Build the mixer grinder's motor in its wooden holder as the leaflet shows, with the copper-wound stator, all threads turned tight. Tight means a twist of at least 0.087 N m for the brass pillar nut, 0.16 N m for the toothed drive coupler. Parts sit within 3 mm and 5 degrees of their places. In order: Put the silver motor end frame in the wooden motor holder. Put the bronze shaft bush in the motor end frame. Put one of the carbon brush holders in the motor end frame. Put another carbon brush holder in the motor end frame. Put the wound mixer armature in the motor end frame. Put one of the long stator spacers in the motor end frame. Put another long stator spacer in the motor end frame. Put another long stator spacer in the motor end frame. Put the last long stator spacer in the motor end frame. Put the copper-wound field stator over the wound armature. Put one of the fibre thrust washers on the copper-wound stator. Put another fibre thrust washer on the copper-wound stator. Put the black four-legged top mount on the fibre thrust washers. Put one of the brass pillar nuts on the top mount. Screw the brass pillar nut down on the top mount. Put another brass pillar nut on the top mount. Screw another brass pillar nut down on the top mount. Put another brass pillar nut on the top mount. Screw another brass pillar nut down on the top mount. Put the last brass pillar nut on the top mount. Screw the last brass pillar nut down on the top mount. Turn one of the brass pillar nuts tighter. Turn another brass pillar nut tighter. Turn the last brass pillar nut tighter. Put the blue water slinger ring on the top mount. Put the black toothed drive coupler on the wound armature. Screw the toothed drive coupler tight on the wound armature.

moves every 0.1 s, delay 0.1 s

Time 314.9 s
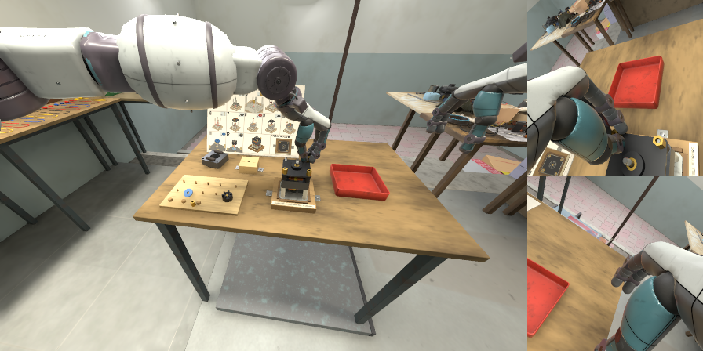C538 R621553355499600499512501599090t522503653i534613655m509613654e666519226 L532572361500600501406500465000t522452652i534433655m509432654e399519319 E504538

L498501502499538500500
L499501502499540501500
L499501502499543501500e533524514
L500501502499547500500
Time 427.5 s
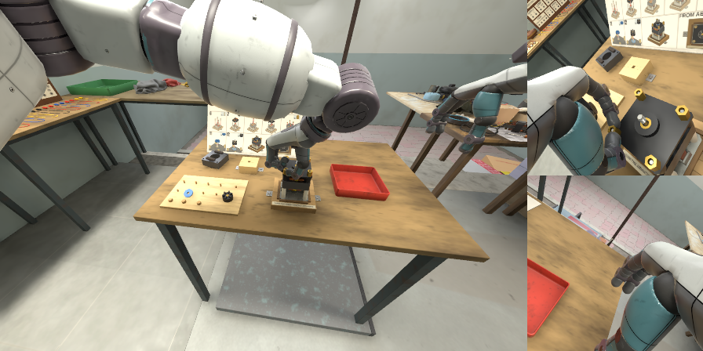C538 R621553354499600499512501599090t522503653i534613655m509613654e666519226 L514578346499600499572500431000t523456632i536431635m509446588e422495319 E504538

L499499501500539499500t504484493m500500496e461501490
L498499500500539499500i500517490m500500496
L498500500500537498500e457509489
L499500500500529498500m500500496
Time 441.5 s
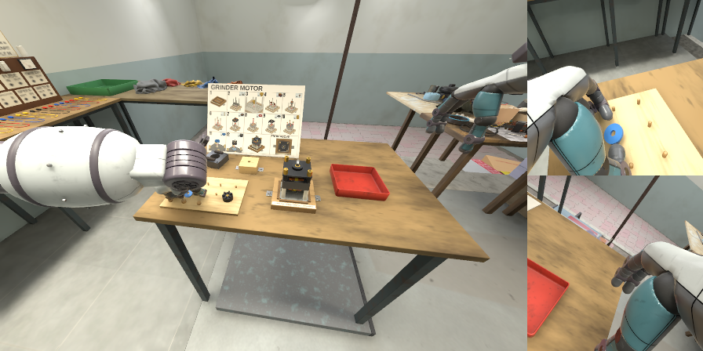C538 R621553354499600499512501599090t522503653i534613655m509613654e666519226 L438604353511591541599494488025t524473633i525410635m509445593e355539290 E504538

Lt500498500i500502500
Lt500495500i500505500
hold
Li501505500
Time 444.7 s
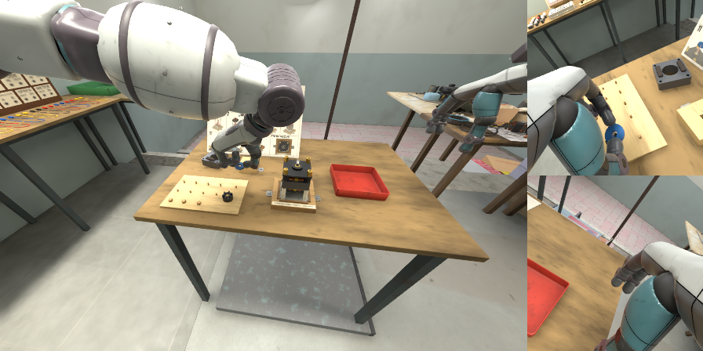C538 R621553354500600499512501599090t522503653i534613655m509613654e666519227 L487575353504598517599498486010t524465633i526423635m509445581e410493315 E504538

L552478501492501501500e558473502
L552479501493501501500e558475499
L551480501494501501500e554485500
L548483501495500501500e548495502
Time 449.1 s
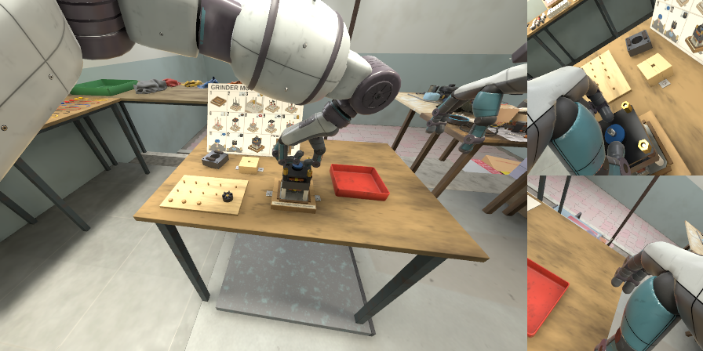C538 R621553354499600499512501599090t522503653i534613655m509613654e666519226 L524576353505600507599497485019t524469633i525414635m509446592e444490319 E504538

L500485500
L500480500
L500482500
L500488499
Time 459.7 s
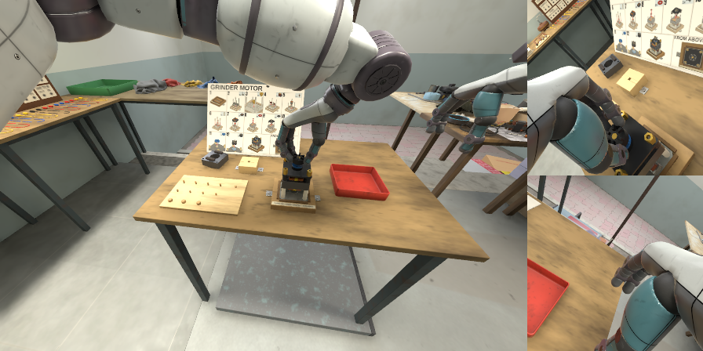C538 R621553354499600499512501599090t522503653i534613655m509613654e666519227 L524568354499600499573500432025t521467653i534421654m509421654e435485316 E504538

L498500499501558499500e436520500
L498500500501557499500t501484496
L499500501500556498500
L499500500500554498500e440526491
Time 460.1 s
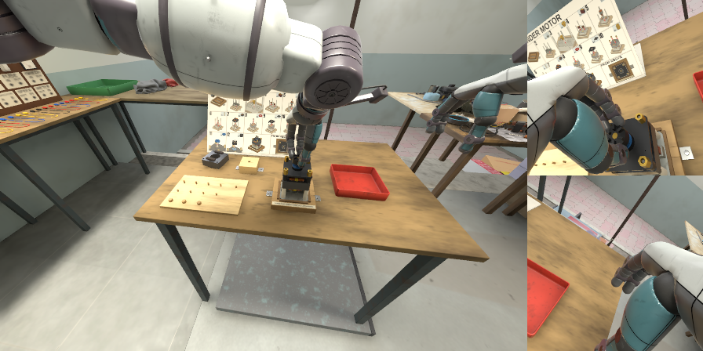C538 R621553355499600499512501599090t522503653i534613655m509613654e666519226 L525568354498600499500499400025t522466653i534421655m509421654e411494315 E504538

L498500500500551498500
L498500500500546498500e458526492
L499500501500541498500
L499500501500539498500
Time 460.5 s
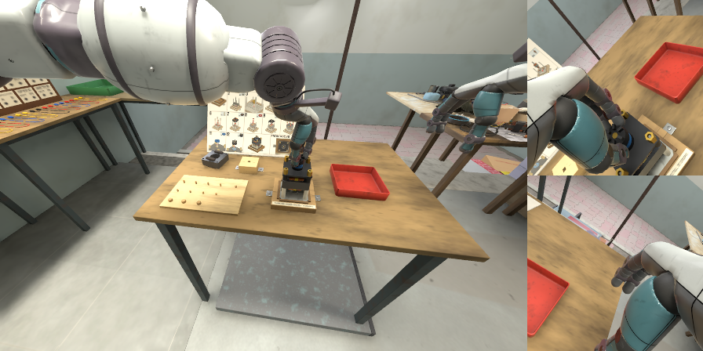C538 R621553354499600499512501599090t522503653i534613655m509613654e666519226 L524568354498600500437499423025t522466653i534421655m509421654e394504312 E504538

L498500501499538498500e483526500
L499500501499537498500
L499500502499536499500
L499500502499536499500
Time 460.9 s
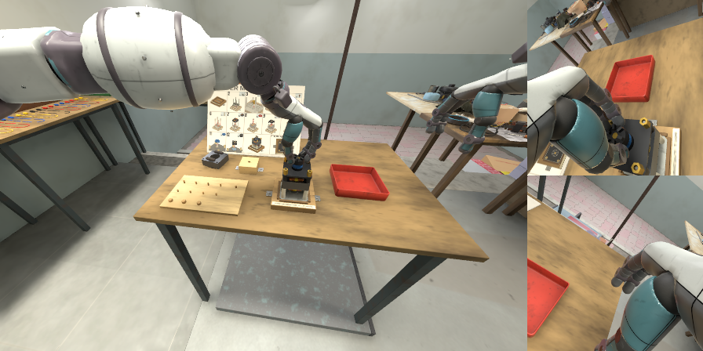C538 R621553355499600499512501599090t522503653i534613655m509613654e666519227 L524568354499600501406499467025t522466653i534420655m509421654e390515314 E504538

L499500501499537499500e511529512
L499500501499539499500
L499500501499542500500e528525517
L500500501499547500500
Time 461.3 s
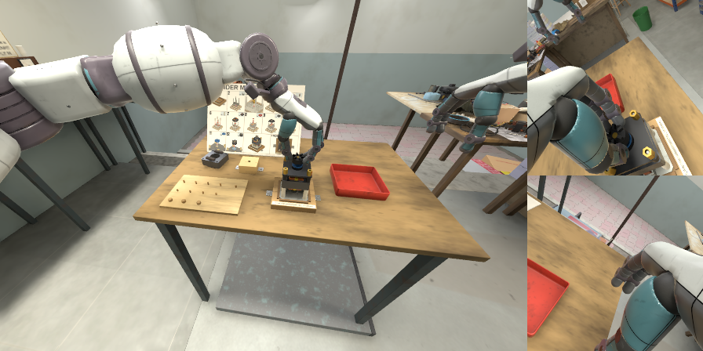C538 R621553354500600499512501599090t522503653i534613655m509613654e666519226 L524568354500600501403500523025t522465653i534420655m509420654e397527319 E504538

L501500501499552500500i499510497e548518520
L500500501499555501500
L501500501500557501500e561499517
L501500501500558501500e561493513
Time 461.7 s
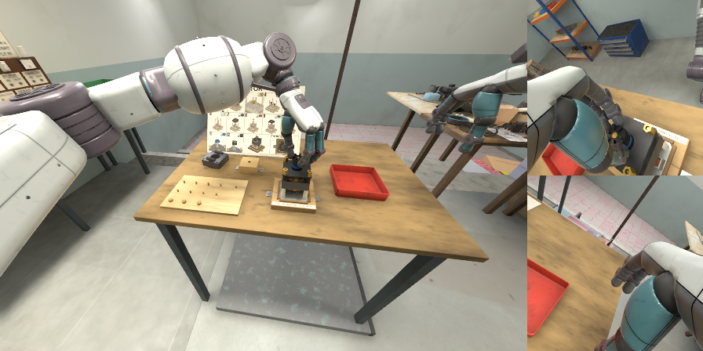C538 R621553355500600499512501599090t522503653i534613655m509613654e666519226 L524568354501600501447500585024t522465653i534421655m509420654e417533327 E504538

L501499500500555502500e559493510
L501500500499548502500e550491506
L501500500500543502500e539467500
L501499500500533502500t500492498i499505499m500505498e528453495
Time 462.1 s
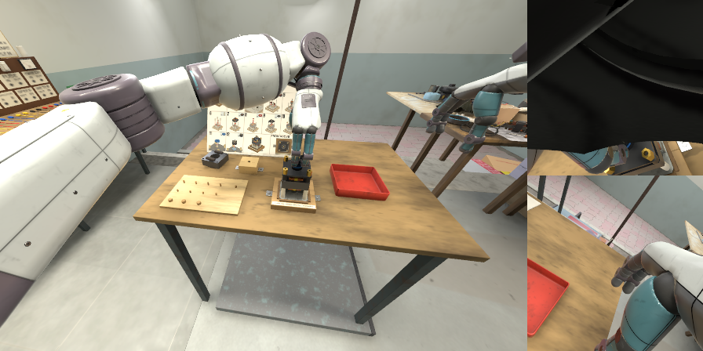C538 R621553354500600499512501599090t522503653i534613655m509613654e666519226 L525568354502600500516500599024t522465653i534421655m509420654e436526329 E504538

L500499500500517502500t500499500i500501500m500501500
L499499501500505502500t500501500i500499500m500499500
hold
L500500500t500501500i500499500m500499500
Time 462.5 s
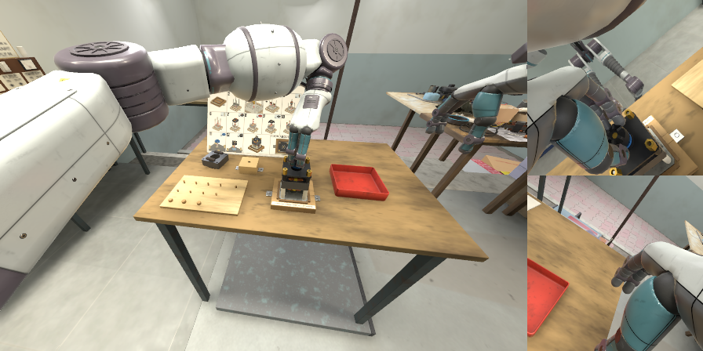C538 R621553355499600499512501599090t522503653i534613655m509613654e666519226 L524568354500600500531500595028t522467653i535419655m509419655e440519328 E504538

Li500499500m500499500
Lt500504500i500496500m500496500
Lt500506499i499493499m500493499
Lt500505500i499495500
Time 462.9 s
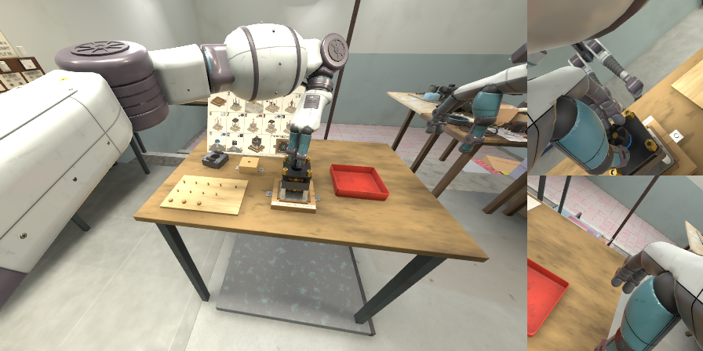C538 R621553355499600499512501599090t522503653i534613655m509613654e666519227 L525568354500600500531500595035t522471653i535415655m509415655e441519328 E504538

Lt500501500m500497500
hold
Lm500501500
Lm500501500
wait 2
L500500500500477500500e482497498
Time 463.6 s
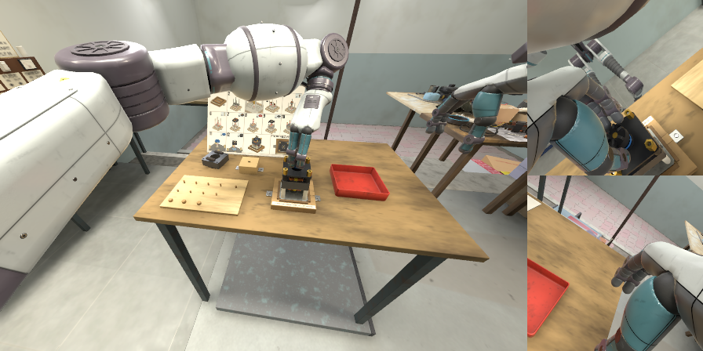C538 R621553355499600499512501599090t522503653i534613655m509613654e666519227 L525568354500600500531500595039t522472653i534412655m509413654e441519328 E504538

L499501500501454500500e463497497
L497500501500443500500e448497494
L497500500500442499500e442497490
L498499499500442498500e438491485
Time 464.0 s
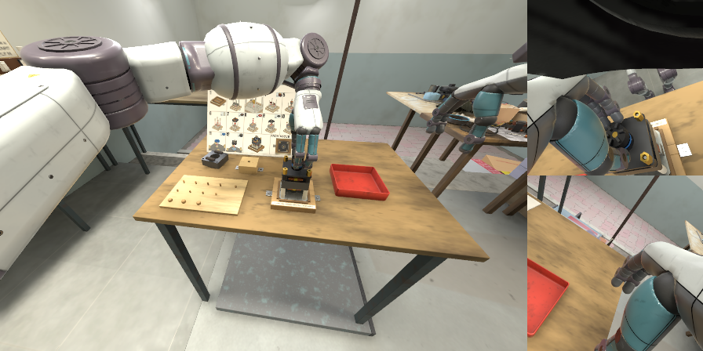C538 R621553354499600499512501599090t522503653i534613655m509613654e666519226 L525568354498600501469499595039t522472653i534412655m509413654e423517326 E504538

Re500498499 L499500498500443498500
L499498499500445498500
L499498499500447497500e452475475
L499500499500451497500
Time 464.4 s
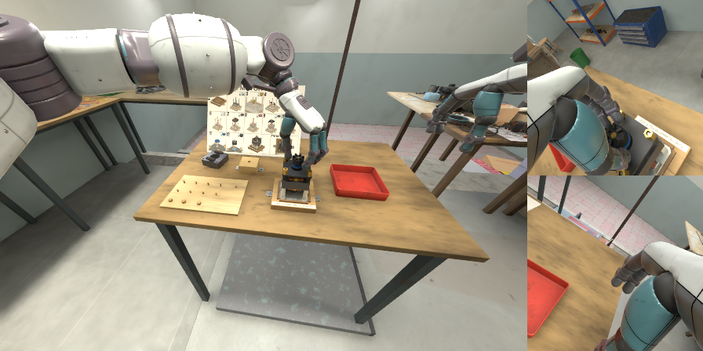C538 R621553355499600499512501599090t522503653i534613655m509613654e666519226 L524569354497600500410497543039t522472653i534412655m509413654e402508317 E504538

L500499499501456498500e476459474
L500499499501460498500e489450473
L500498499501466498500
L500499499501472499500e509451477
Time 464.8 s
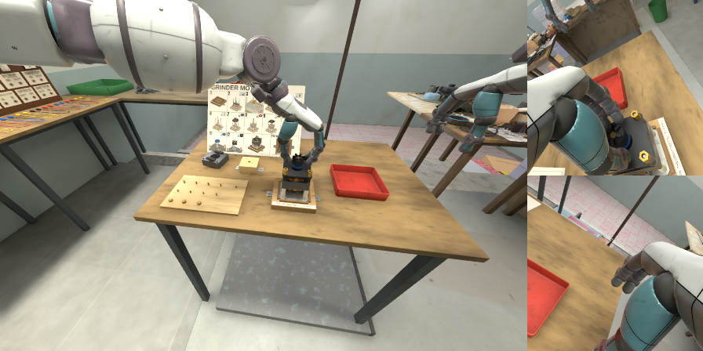C538 R621553355499600499512501599090t522503653i534613655m509613654e666519226 L524569354499600499402499481039t522472653i534413655m509413654e397489307 E504538

L500500500501475500500
L500500500501476500500
L500500499501476500500e517467483
L500499499501475500500e508486492
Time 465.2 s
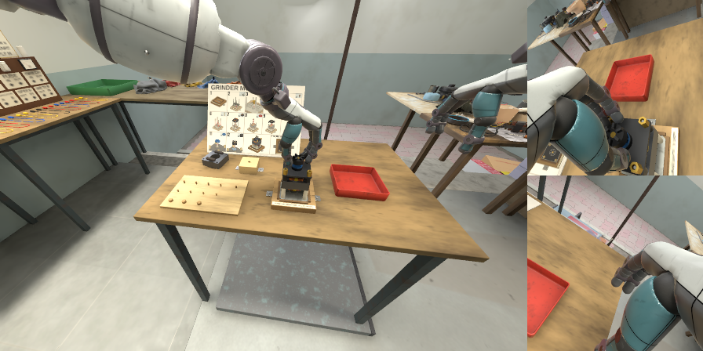C538 R621553355499600499512501599090t522503653i534613655m509613654e666519227 L524569354499600499415499447039t522472653i534413655m509413654e404472299 E504538

L499500500500473500500e506495498
L499499501501473500500e509495500
L500499501501473500500e510498503
L501500500501466501500e512508512
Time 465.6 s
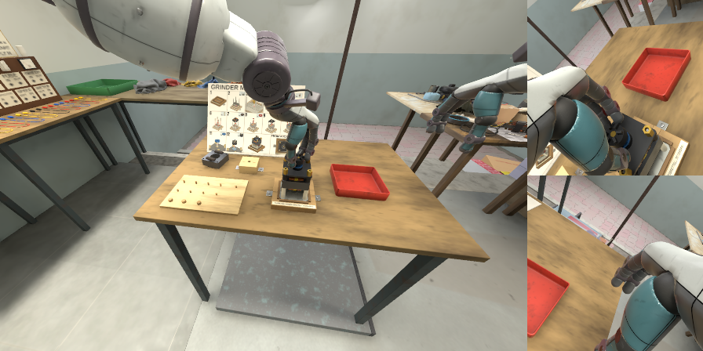C538 R621553354499600499512501599090t522503653i534613655m509613654e666519226 L524569354500600499441499419039t522472653i534413655m509413654e407470299 E504538

L501500500501459501500e517518520
L501500501501453501500e530513520
L501501501500449501500e538518525
L502500500500446502500t500497500i500504500m500503500e541533533
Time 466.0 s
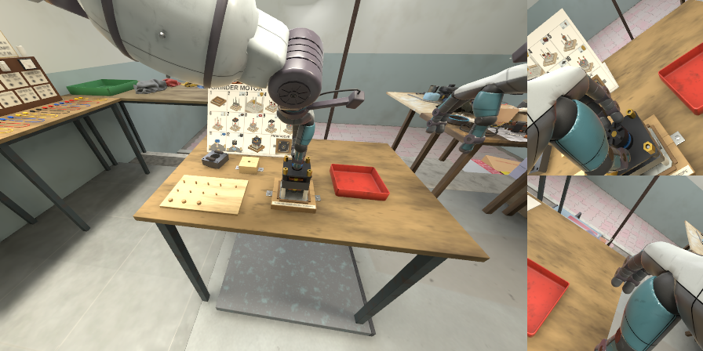C538 R621553354500600499512501599090t522503653i534613655m509613654e666519226 L524568354501600500498500400039t522472653i534413655m509413654e416477307 E504538

L501501500500444502500t500495500i500507500m500505500e547534531
L500501500500452502500m500505500
L502500499500473503500t500496500i500507500m500505500
Lt500499500i500507500m500505500
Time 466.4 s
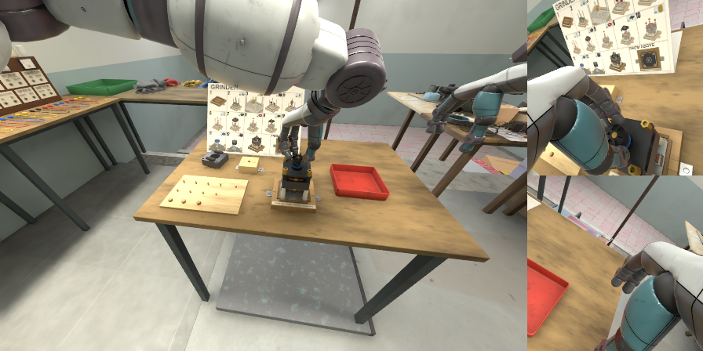C538 R621553354499600499512501599090t522503653i534613655m509613654e666519226 L524568354502600500564499423029t522468653i534419655m509418654e431486315 E504538

Lt500501500i500502500m500502500
Lt500495499i499504499m500502499
L500500500500500500500t501488497i499506498m499504498
L500500499500508500500t501482495i498509497m499507497
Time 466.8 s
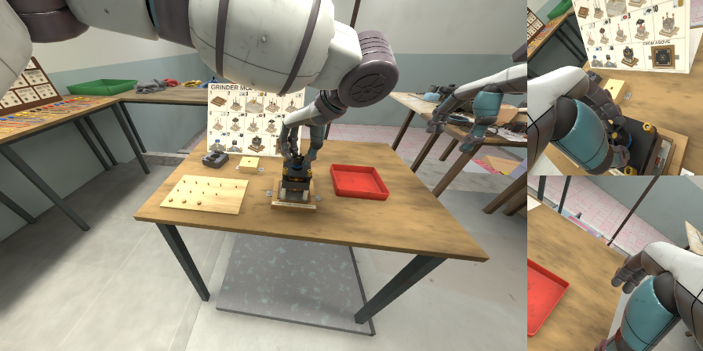C538 R621553354500600499512501599090t522503653i534613655m509613654e666519226 L524569354500600500566500425027t522467653i534421655m509419655e433486316 E504538

L500500499500530500500e467512501
L499499499500549500500t501484496i498510497m500508497e444525502
L497499499500556499500
L497499499500556498500e437526492
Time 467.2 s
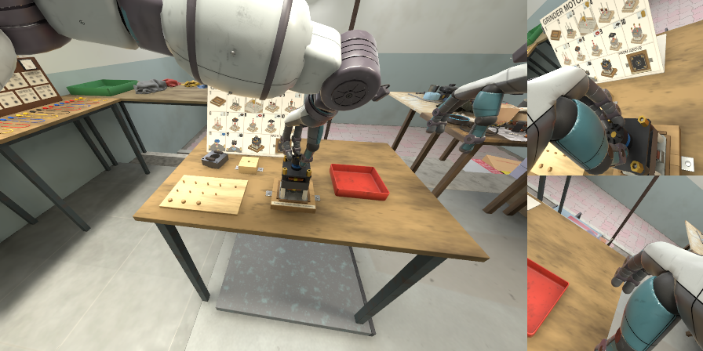C538 R621553355499600499512501599090t522503653i534613655m509613654e666519226 L524569354498600500523500403024t522465653i533421655m509420654e414494316 E504538

L499499499499553498500
L499499499499549498500e450526490
L498499499499545498500
L498499499500541498500e471523494
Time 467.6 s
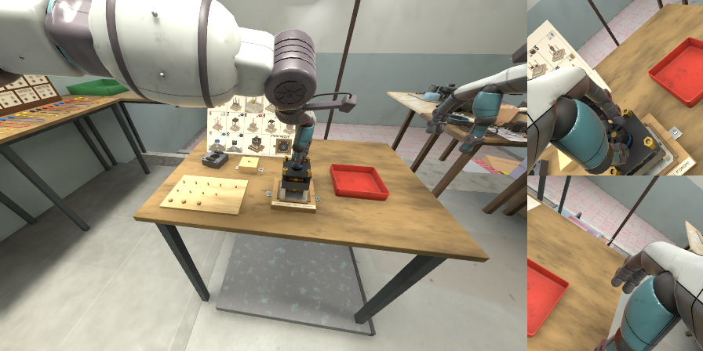C538 R621553354499600499512501599090t522503653i534613655m509613654e666519226 L524569353498600500451499413024t522465653i534421655m509420654e395503313 E504538

L499499500499539498500
L499499500499537499500
L499499500499536499500
L499499500499536499500e500527507
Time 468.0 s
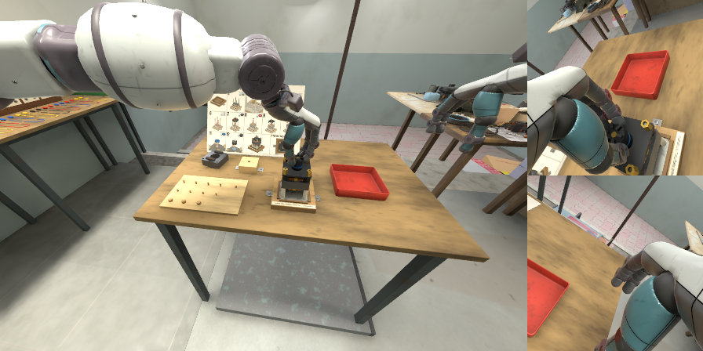C538 R621553354499600499512501599090t522503653i534613655m509613654e666519226 L524569354499600501412499452024t522465653i534421655m509420654e389514313 E504538

L499499500499537499500
L499499500499539500500
L499499500499540500500e521527515
L499499501499543500500
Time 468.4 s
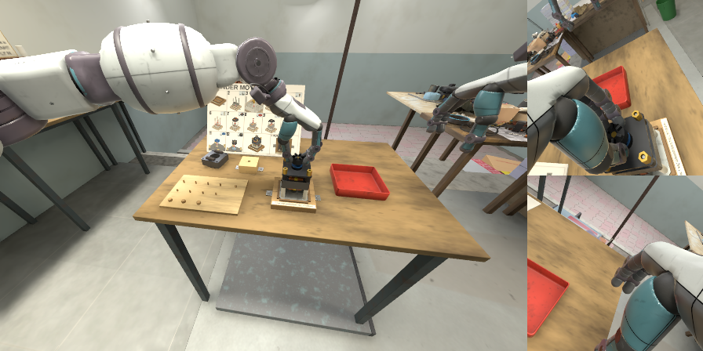C538 R621553354499600499512501599090t522503653i534613655m509613654e666519226 L524569354500600501400500505024t522465653i534421655m509420654e394525318 E504538

L500499501499547501500e540520519
L500499501499551501500
L501499501499554501500e557508519
L501499501499557502500e562496516
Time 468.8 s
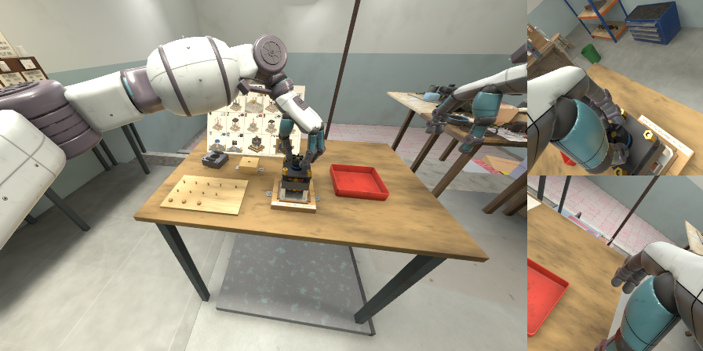C538 R621553354500600499512501599090t522503653i534613655m509613654e666519226 L524569354501600501427500568024t522464653i534421655m509420654e412534326 E504538

L501499500500558502500e562488512
L501499500500554502500t499486496
L501499500501547502500e545486504
L501499500501542502500t499487497i499510497m500507498e536460498
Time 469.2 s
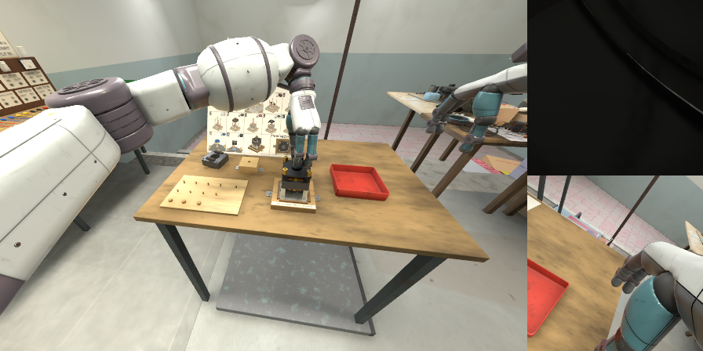C538 R621553355499600499512501599090t522503653i534613655m509613654e666519226 L524569354502600499498501600024t522465653i534421655m509420654e434531329 E504538

Re500501500 L501498500501529502500t500494499i500504499m500503499e525455495
L501498500501513502500t501500500i500499500m500499500
Lt501500500
Lt501500500i499499500m500499500
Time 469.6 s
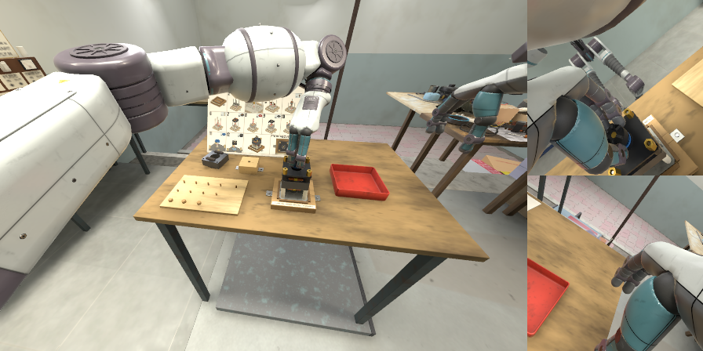C538 R621553354499600499512501599090t522503653i534613655m509613654e666519227 L524569354500600500531500595026t522466653i534420655m509419655e440519329 E504538

Lt500501500i499499500m500499500
Lt500502500i500498500m500498500
Lt500506499i500494499m500494499
Lt500507500i500492499m500495500
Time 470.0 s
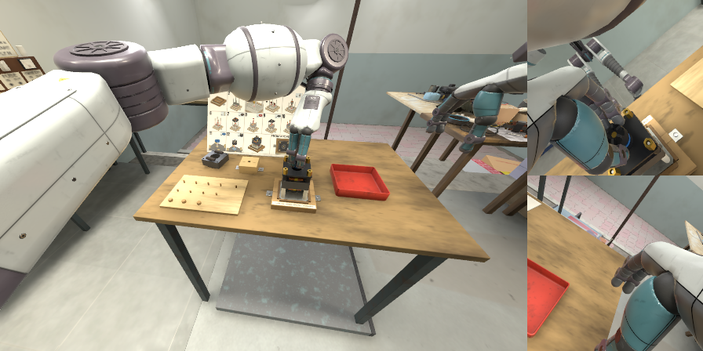C538 R621553354499600499512501599090t522503653i534613655m509613654e666519226 L525568354500600500531500595030t522468653i534418655m509417655e440519328 E504538

Lt500504500i500495499m500497500
Lt500500501i500499500
Lt500498500
hold
hold
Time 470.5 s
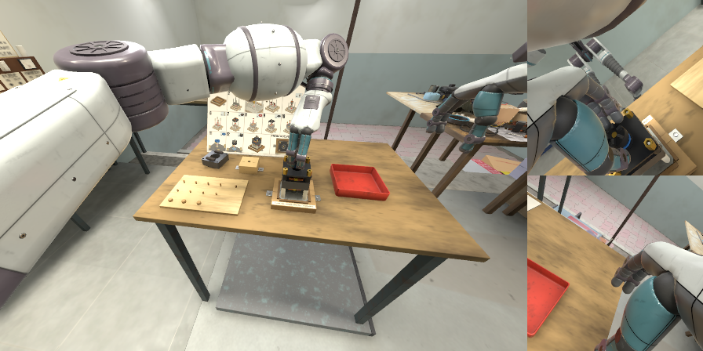C538 R621553354499600499512501599090t522503653i534613655m509613654e666519226 L525568354500600500531500595038t522471653i534413655m509413654e440519328 E504538

L499500500500477500500e483499499
L499501500500454500500e464497497
L496500500500443500500
L497499499500442499500e441497490
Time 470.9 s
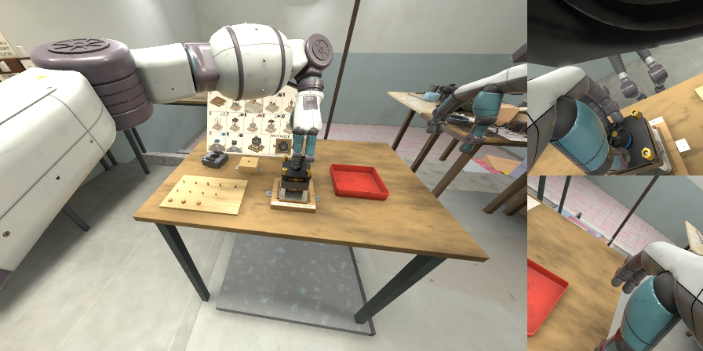C538 R621553354499600499512501599090t522503653i534613655m509613654e666519226 L524569354498600501479499598038t522471653i534413655m509413654e428518327 E504538

L498498499500442498500e438492485
L499498499500443498500e439485480
L499500498499444498500
L499498499500447497500e451473474
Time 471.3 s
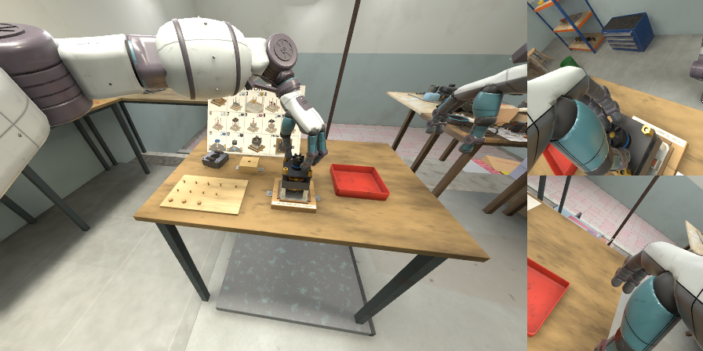C538 R621553354499600499512501599090t522503653i534613655m509613654e666519226 L524569354497600500414497551038t522471653i534413655m509413654e405512320 E504538

L499499499501452497500
L500498499501457498500e476458474
L500499499500460498500
L500499499501465498500e498449474
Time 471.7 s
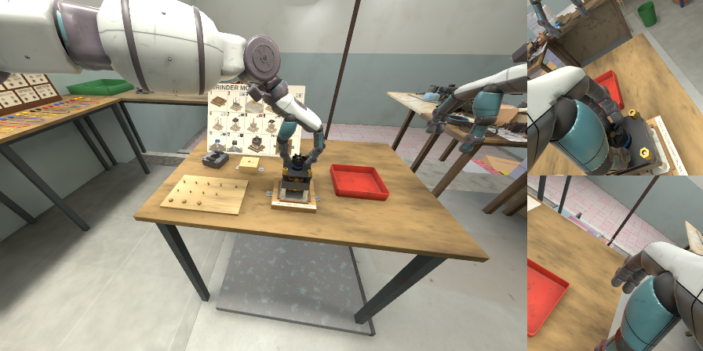C538 R621553355499600499512501599090t522503653i534613655m509613654e666519226 L524569354498600499401498488038t522471653i534413655m509413654e396495310 E504538

L500500499501471499500
L501499499501474499500e519445475
L500499499501474500500e524448476
L499499499501474500500e518465483
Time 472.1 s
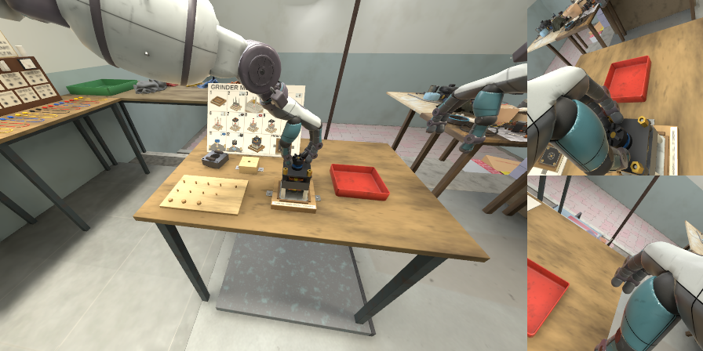C538 R621553354499600499512501599090t522503653i534613655m509613654e666519226 L524569354500600499414499449038t522471653i534413655m509413654e402474300 E504538

L499500499500474500500e510485493
L499500500500474500500e508493498
L500500501501474501500e510495500
L501500500501472501500e511501505
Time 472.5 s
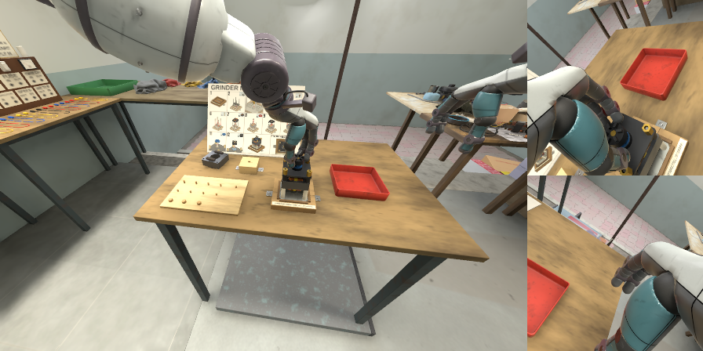C538 R621553354499600499512501599090t522503653i534613655m509613654e666519226 L524569353500600499439499421038t522471653i534413655m509413654e406470298 E504538

L501500500501465501500e512511514
L501500500501458501500e518516520
L500500501501453501500e532512520
L501501501501450501500e538519525
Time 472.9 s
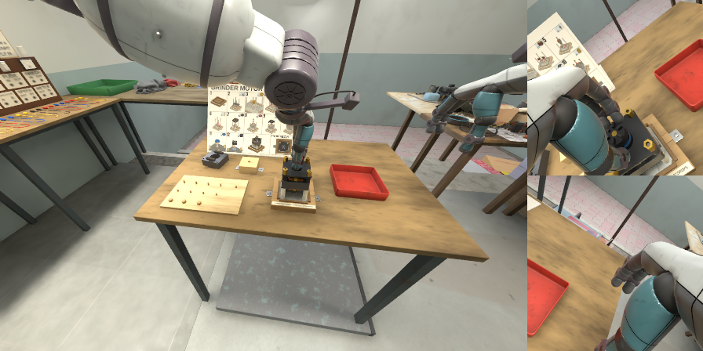C538 R621553354500600499512501599090t522503653i534613655m509613654e666519226 L523569354501600499492499400038t522471653i534413655m509413654e413475305 E504538

L502500500500447502500t500498500i500503500m500503500e540535533
L501501500500445502500t500496500i500505500m500505500e547533530
L500501500500454502500i500505500
L502500498500475502500t500496500i500505500m500505500
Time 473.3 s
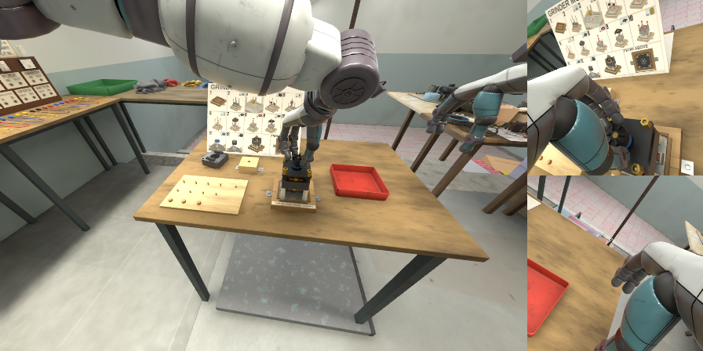C538 R621553354500600499512501599090t522503653i534613655m509613654e666519226 L524569354502600500561499421031t522468653i534417655m509417654e429486315 E504538

Lt500501500i500505500m500505500
Li500501500m500505500
Lt499500500i500501500m500501500
L500500500500500501500t500493499i499504499m500502499
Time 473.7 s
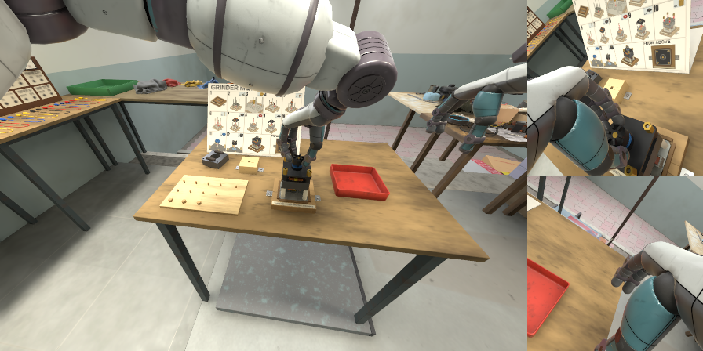C538 R621553354499600499512501599090t522503653i534613655m509613654e666519226 L524569354500600500566500425029t521469653i534419655m509421655e432486316 E504538

L500500500500510501500t501487498i499507498m500504498
L500500499500532500500t501490498i499505498m500503498
L499500499500550499500t501491498i499506498m500504498e443525501
L497499499500557499500t501490498i499507498m500505498
